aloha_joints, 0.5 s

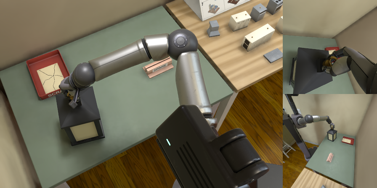R joints 152 63 19 107 -97 -52 57, 505 -321 1055, -9 4 -100, 94 -32 -10, 19, tips 13 24 104, 18 54 106, 3 56 105, -10 49 102. Torso joints 838. Base. Camera 155 174 2002, 11 -50 -86, -98 -19 -1
[2.649, 1.097, 0.339, 1.873, -1.698, -0.911, 1.003, 0.23, 0.013, 0.024, 0.104, 0.018, 0.054, 0.106, 0.003, 0.056, 0.105, -0.010, 0.049, 0.102, 0.838, 0.000, 0.000, 0.000]

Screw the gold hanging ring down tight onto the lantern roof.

[2.415, 0.699, 0.408, 1.651, -1.447, -1.359, 2.146, 0.05, 0.014, 0.040, 0.099, 0.017, 0.042, 0.102, 0.004, 0.051, 0.103, -0.010, 0.049, 0.102, 0.837, 0.000, 0.000, 0.000]
